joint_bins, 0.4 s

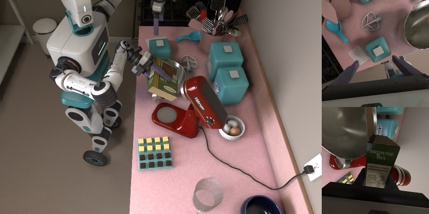R joints 112 27 -95 127 52 -101 8, 512 -103 248, 85 -14 -51, 52 4 85, 46. L joints 129 57 -98 104 117 -109 50, 390 288 268, 0 0 -100, 0 -100 0, 128. Torso joints 392. Base. Camera 635 -901 1186, -10 56 -82, 98 22 3

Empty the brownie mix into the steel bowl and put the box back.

128 127 127 128 127 127 129 86 128 128 128 128 128 128 128 255 128 128 128 128
